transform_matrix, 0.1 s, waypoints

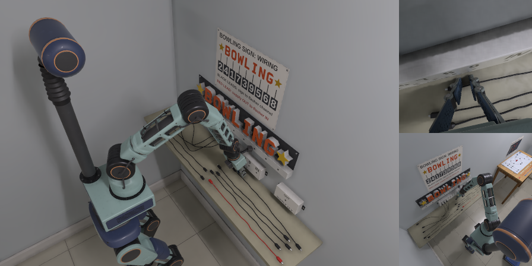R 576 -104 26, 37 1 -93, 1 -100 0, 22. Base. Camera -145 -784 1205, 41 60 -68, 83 -56 1
matrix: 0.931 0.011 0.366 0.576 0.010 -1.000 0.005 -0.104 0.366 -0.001 -0.931 0.026; gripper: 0.022
base: 0.000 0.000 0.000

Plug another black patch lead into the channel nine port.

matrix: 0.932 0.010 0.363 0.568 0.007 -1.000 0.010 -0.105 0.363 -0.007 -0.932 0.025
